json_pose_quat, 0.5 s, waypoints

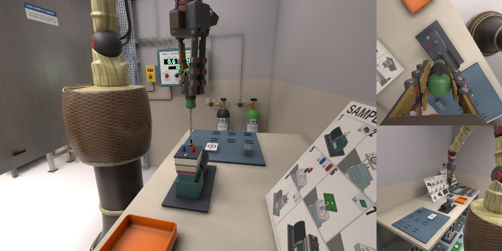R 416 -420 298, -1 1 -100, -71 71 1, 30. Camera 426 -908 336, -4 96 -28, 100 3 -3
{"arm": {"position": [0.416, -0.420, 0.298], "rotation": [0.001, 0.382, -0.924, -0.004], "gripper": 0.030}}

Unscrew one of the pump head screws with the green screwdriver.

{"arm": {"position": [0.414, -0.420, 0.297], "rotation": [-0.004, 0.828, -0.560, -0.005], "gripper": 0.000}}
